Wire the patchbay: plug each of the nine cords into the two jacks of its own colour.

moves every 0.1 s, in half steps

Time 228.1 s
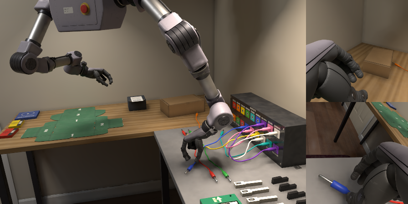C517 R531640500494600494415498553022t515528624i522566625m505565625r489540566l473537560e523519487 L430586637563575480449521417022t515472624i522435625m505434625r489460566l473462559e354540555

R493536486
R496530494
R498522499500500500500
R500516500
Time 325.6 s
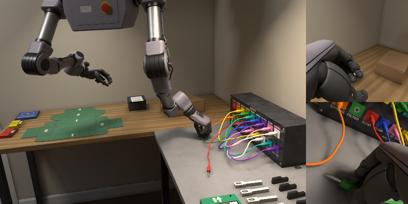C517 R554646572503600509598499482006t514533625i521555626m505554625r489540563l473537557e500546517 L429586638566575494468521408022t515472624i522435625m505434625r489460566l473462559e372540541

Rr500500497l500500498
Ri498479490l500500498
Rt505537482r500500497l500500498
R500502497
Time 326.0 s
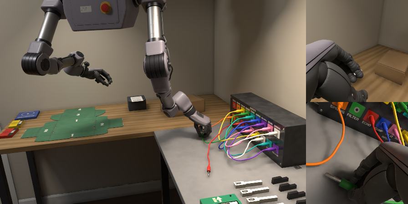C517 R554646572503600508598498482006t514534624i521555626m505554625r489540559l473537554e500546517 L429586638566575494468521408022t515472624i522435625m505434625r489460566l473462559e373540541

R500494497r500501497l500501498
R500476500500502500500
R502452501500506500500
R503428502498516499500t506537482r500501499l500501499
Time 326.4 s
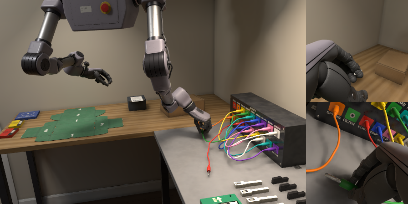C517 R554639572503600508598498478006t513534624i521555626m505554625r488541557l473538553e500544515 L429586638566575494468521408022t515472624i522435625m505434625r489460566l473462559e372540541

R503410502498528499500
R508394506500544497500
R516386509500558497500t507537482m500483490r500501499l500501499
R531390515498570499500
